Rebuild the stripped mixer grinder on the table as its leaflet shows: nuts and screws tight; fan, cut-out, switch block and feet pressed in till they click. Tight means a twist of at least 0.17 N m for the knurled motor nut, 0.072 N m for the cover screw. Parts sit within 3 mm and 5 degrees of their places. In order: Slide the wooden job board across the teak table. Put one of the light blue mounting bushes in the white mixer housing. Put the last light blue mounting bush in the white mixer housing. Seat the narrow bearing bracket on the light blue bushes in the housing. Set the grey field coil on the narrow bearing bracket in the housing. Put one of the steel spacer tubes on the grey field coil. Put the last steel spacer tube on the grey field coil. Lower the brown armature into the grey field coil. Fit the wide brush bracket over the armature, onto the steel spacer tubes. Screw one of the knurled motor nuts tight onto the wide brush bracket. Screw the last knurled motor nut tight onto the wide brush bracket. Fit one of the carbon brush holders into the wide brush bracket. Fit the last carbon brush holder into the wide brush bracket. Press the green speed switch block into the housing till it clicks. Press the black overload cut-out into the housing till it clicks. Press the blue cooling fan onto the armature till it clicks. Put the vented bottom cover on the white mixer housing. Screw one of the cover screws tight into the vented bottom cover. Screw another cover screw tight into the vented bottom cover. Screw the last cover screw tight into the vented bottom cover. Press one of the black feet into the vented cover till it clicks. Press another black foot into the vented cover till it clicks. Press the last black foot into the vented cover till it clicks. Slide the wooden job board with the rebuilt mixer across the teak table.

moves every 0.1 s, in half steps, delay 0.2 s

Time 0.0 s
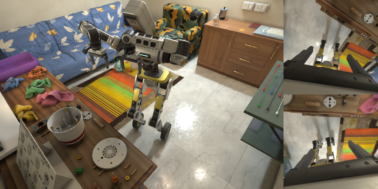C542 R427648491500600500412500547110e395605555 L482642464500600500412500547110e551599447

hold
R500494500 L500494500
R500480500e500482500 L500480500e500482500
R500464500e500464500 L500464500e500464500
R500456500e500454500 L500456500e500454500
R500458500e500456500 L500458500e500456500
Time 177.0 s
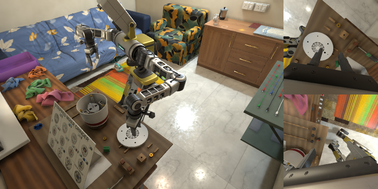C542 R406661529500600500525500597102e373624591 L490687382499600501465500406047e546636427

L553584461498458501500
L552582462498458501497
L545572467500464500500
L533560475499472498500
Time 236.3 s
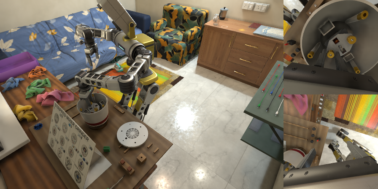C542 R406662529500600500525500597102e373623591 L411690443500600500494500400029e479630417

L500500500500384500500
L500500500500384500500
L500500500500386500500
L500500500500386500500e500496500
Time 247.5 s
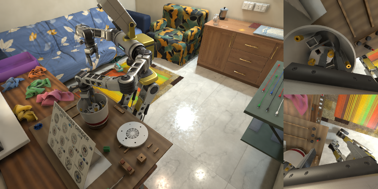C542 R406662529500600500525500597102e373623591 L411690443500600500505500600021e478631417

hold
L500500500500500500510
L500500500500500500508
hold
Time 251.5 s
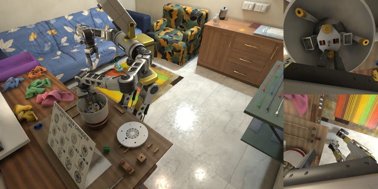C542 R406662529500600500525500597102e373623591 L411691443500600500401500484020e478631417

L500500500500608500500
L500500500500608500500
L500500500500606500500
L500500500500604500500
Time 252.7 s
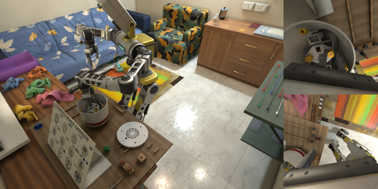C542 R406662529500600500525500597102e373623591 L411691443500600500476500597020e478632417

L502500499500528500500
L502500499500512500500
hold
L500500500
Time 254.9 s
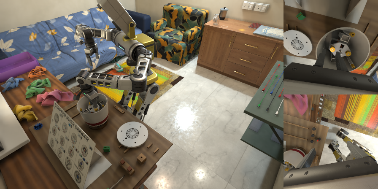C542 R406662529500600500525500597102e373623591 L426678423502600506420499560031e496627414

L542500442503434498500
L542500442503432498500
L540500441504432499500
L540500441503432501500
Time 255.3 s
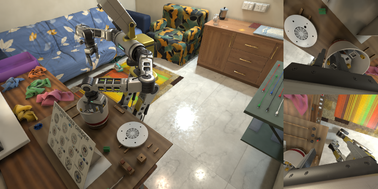C542 R406662529500600500525500597102e373623591 L435678411500600510401499514034e506628413

L540500441503434501500
L541500440504434502503
L541502440504432502500
L540502441504432502500
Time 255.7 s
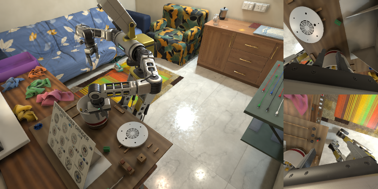C542 R406662529500600500525500597102e373623591 L442678400495599511404499471034e513629414

L539504440504434502500
L539508440504434502500
L540516438502432503500
L540520438502432503503e526502509
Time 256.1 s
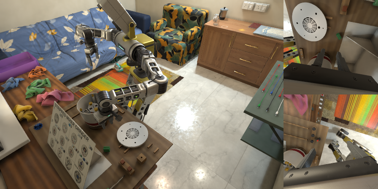C542 R406662529500600500525500597102e373623591 L451678387488599510430499428037e520630415

L541526440501432504500e523502506
L539532440501432504500e519504506
L539542440501434504500e516506506
L540550438499434506500
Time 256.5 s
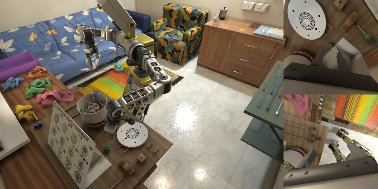C542 R406662529500600500525500597102e373623591 L459683374481598504474499403040e525631416

L541556440498432504500
L541560440498432504500
L540562438498434504500
L540560441499434506500
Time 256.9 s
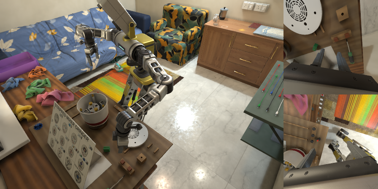C542 R406662529500600500525500597102e373623591 L468694361478597494524499403040e528633417

L535554449498442504500
L528546459498454504500
L516538474498472501500
L510532486498486501500
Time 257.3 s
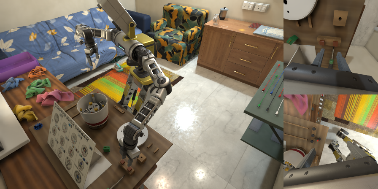C542 R406662529500600500525500597102e373623591 L476706349481597484564500423040e526635417

L504518495
L502506499500498500500
hold
hold
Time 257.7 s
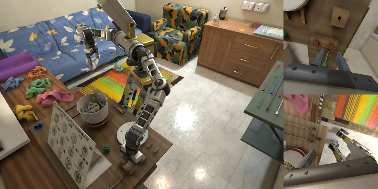C542 R406662529500600500525500597102e373623591 L478712346481596481572500431040e523637416

L501514504
L502526506499498498500
L502532503
L501528502
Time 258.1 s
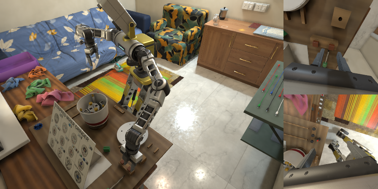C542 R406662529500600500525500597102e373623591 L478714347482596481572500431040e523638416

L501522502
L500514500
L500508500
hold
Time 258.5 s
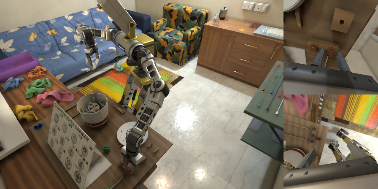C542 R406662529500600500525500597102e373623591 L478719347482597481573500431040e522639416

hold
hold
L499500498503500501460
hold
hold
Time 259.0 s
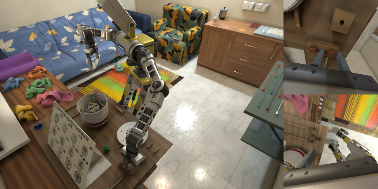C542 R406662529500600500525500597102e373623591 L478720347482597481573499431040e521640416

L500500500
hold
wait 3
L500470500
L499440503
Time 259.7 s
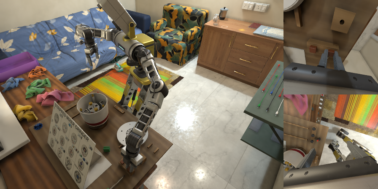C542 R406662529500600500525500597102e373623591 L478720347482597482573500431018e520640415

L490428514
L478434527
L468428539500502500500
L464416547
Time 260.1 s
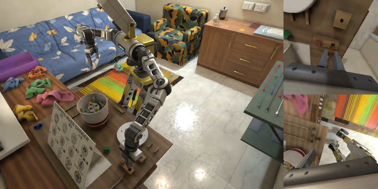C542 R406662529500600500525500597102e373623591 L477708349482597481573500431018e525637416

L462410550
L462410550502502499500
L460412552
L458414555
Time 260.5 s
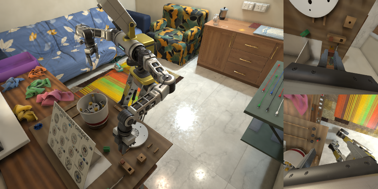C542 R406662529500600500525500597102e373623591 L469690359482597481572500431018e531633418

L453422562501502502500
L447432568501504502500
Re502500499 L440448575e477482491
L435462581502502499500
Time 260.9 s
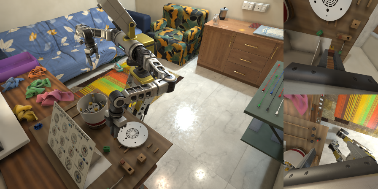C542 R406662529500600500525500597102e373623591 L460673371481596482571500430018e531631419

L434478584502504499500
L435494589
L432500588500502500500
L432504588500502500500
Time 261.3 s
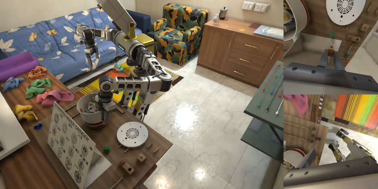C542 R406662529500600500525500597102e373623591 L446666388482597482569500428018e525628417

L432506588501504502500
L432510588501504502500e439484493
L434514587
L434516587500504500500
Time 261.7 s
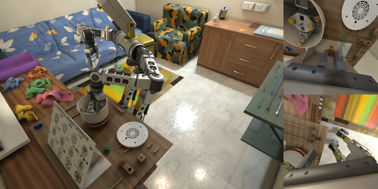C542 R406662529500600500525500597102e373623591 L432666407481597483568500427018e515626414

L434520587
L437524582
L455538558501502502500
L475552531
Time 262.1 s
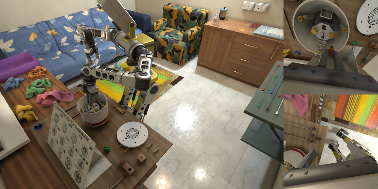C542 R406662529500600500525500597102e373623591 L417670426481597483567500425018e499624414

L492550510
L499538503e496508501
L500518500
hold
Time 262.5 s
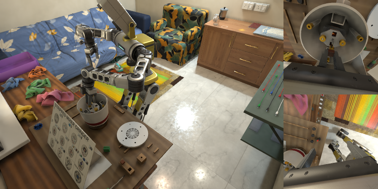C542 R406662529500600500525500597102e373623591 L413680432480597483566500425018e490627414

L502500499
hold
L500500500
hold
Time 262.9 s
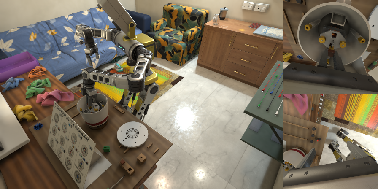C542 R406662529500600500525500597102e373623591 L413682432480597483566501425018e491627414

L500502500
L500506500
L498510501501502497500
L498512501
L500512500500500500500
L500510500
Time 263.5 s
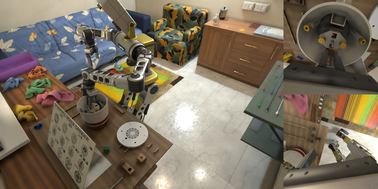C542 R406662529500600500525500597102e373623591 L413683432481597484566500424018e490627414

L500510500
L500500500
hold
hold
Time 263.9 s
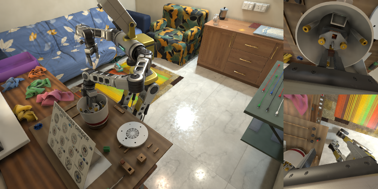C542 R406661529500600500525500597102e373623591 L413684432480597483566500424018e490628414

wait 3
L499502498
L501504497
L501506497
hold
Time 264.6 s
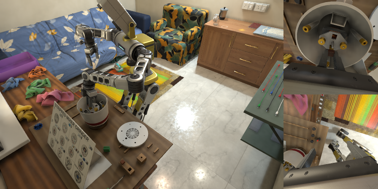C542 R406662529500600500525500597102e373623591 L413684432481597484565500424018e490628414

L501504497
hold
L500504500
hold
L497504499
L496502501
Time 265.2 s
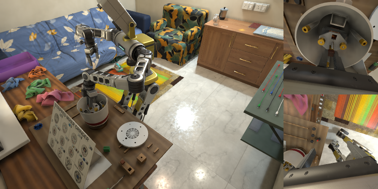C542 R406662529500600500525500597102e373623591 L413684432481597484566500424018e490628414

L494502499
L495500496
L497500495499500503500
L498500494
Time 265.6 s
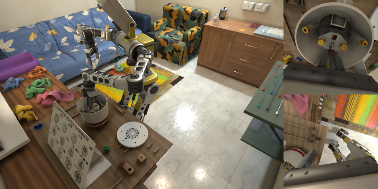C542 R406662529500600500525500597102e373623591 L413685433482597484566500425018e490628414

hold
L499500496
hold
L501500497
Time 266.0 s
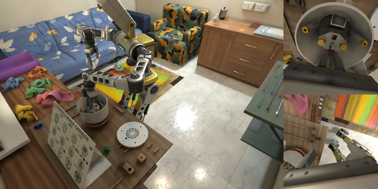C542 R406661529500600500525500597102e373623591 L413685433481597485565501424018e490628414

hold
L499500498
hold
L496500498
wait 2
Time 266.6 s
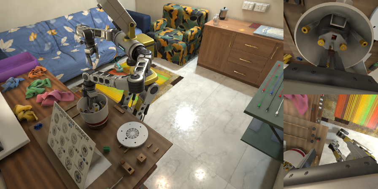C542 R406662529500600500525500597102e373623591 L413685432481597484566501425018e490628414

L496502498
hold
L495504496
hold
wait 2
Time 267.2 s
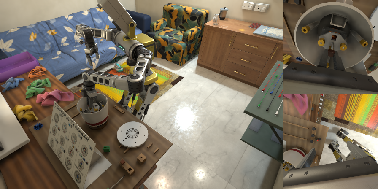C542 R406661529500600500525500597102e373623591 L413685432481597484566500425018e490628414

L495510496498500504500
L495518496
L498522497
L498518497498500501500
L498512497
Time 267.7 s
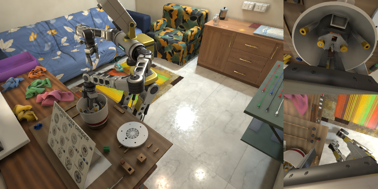C542 R406662529500600500525500597102e373623591 L413687432480597484566501425018e490629414

L498508497498500501500
L498506497
L496504498498500501510
L496502498498500501508
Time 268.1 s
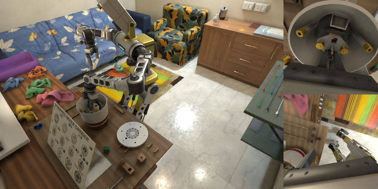C542 R406661529500600500525500597102e373623591 L413689432480597483566500424018e490630414

L498502497
hold
hold
hold
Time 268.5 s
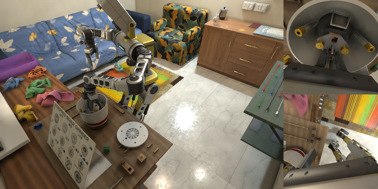C542 R406662529500600500525500597102e373623591 L412690432480596482566500425026e490630414

hold
L499478498498500501500
L498456494
L508448483
L522454465502498499503
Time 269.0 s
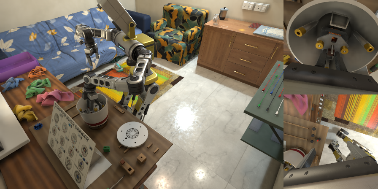C542 R406662529500600500525500597102e373623591 L412688432479596482566500425026e490630414

L544468441505498497500
L558482422505498494500
L564494413505496494500
L565498411505496494503e564500502
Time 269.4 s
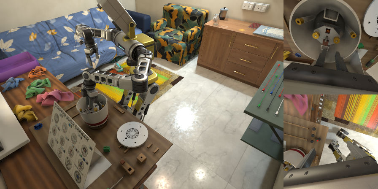C542 R406662529500600500525500597102e373623591 L417679424480597483566500425029e497627414

L565500411505498494500
L565500411505498494500
L565502411505498494500
L565502411505496494504
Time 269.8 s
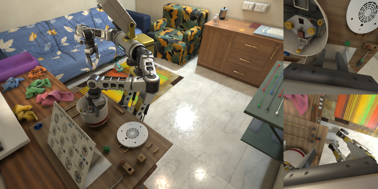C542 R406662529500600500525500597102e373623591 L431678406484598487568501426032e511628414

L565500411504496492500
L566500413504498492500
L565500411504498495500
L565502411504496495504
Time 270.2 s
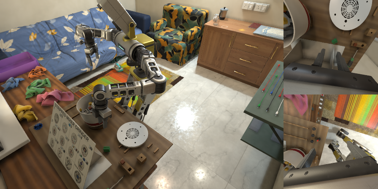C542 R406662529500600500525500597102e373623591 L445678387489599491569501428036e519630415

L564510413505496494500
L560524418504498492500e478496496
L552550431503498493500
L540574446504498495500
